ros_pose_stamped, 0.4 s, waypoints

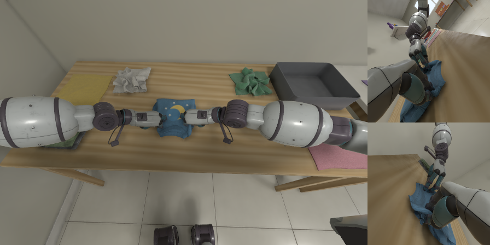R 570 -59 807, 40 21 -89, 16 94 29, 2, tips 20 43 154, 32 65 156, 5 67 155. L 571 83 805, 36 -27 -90, 0 96 -29, 0, tips 18 -46 154, 32 -60 154, 5 -62 155. Base. Head -5 57. Camera 202 -5 1385, 54 -4 -84, -8 -100 0
right_pose: {position: {x: 0.5700, y: -0.0588, z: 0.8066}, orientation: {x: 0.106, y: 0.967, z: 0.130, w: 0.190}}
right_gripper: {position: 0.0020}
right_thumb: {thumb_x: 0.0197, thumb_y: 0.0434, thumb_z: 0.1537}
right_index: {index_x: 0.0323, index_y: 0.0646, index_z: 0.1555}
right_middle: {middle_x: 0.0050, middle_y: 0.0668, middle_z: 0.1552}
left_pose: {position: {x: 0.5713, y: 0.0830, z: 0.8051}, orientation: {x: -0.028, y: 0.973, z: -0.142, w: 0.178}}
left_gripper: {position: 0.0000}
left_thumb: {thumb_x: 0.0183, thumb_y: -0.0456, thumb_z: 0.1536}
left_index: {index_x: 0.0322, index_y: -0.0604, index_z: 0.1543}
left_middle: {middle_x: 0.0051, middle_y: -0.0624, middle_z: 0.1548}
base: {forward: 0.0000, left: 0.0000, turn_left: 0.000}
head: {pan: -0.080, tilt: 1.000}

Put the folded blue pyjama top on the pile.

right_pose: {position: {x: 0.5730, y: -0.0596, z: 0.8262}, orientation: {x: 0.106, y: 0.968, z: 0.129, w: 0.189}}
right_gripper: {position: 0.0000}
right_thumb: {thumb_x: 0.0242, thumb_y: 0.0698, thumb_z: 0.1447}
right_index: {index_x: 0.0288, index_y: 0.0472, index_z: 0.1484}
right_middle: {middle_x: 0.0061, middle_y: 0.0565, middle_z: 0.1503}
left_pose: {position: {x: 0.5740, y: 0.0832, z: 0.8249}, orientation: {x: -0.028, y: 0.974, z: -0.141, w: 0.177}}
left_thumb: {thumb_x: 0.0239, thumb_y: -0.0716, thumb_z: 0.1441}
left_index: {index_x: 0.0288, index_y: -0.0454, index_z: 0.1473}
left_middle: {middle_x: 0.0062, middle_y: -0.0543, middle_z: 0.1503}
base: {forward: 0.0002, left: 0.0000, turn_left: 0.000}
head: {pan: -0.077, tilt: 1.000}
